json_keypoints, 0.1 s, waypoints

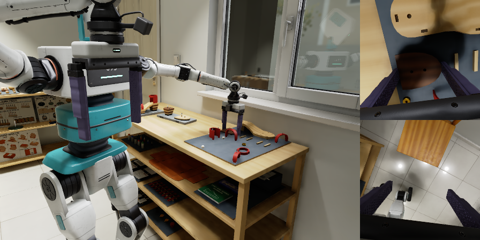R 459 -276 319, 0 0 -100, 0 -100 0, 128. L 363 674 26, 0 0 -100, 95 -32 0, 97. Base. Camera 845 -608 472, -53 80 -28, 83 55 1
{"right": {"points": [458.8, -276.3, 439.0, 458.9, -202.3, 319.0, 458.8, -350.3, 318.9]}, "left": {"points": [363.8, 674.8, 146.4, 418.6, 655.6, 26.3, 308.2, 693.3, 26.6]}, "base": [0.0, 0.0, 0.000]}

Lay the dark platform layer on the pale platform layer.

{"left": {"points": [364.0, 673.9, 158.4, 413.7, 656.8, 38.1, 313.0, 692.1, 38.8]}, "base": [0.4, 0.0, 0.000]}
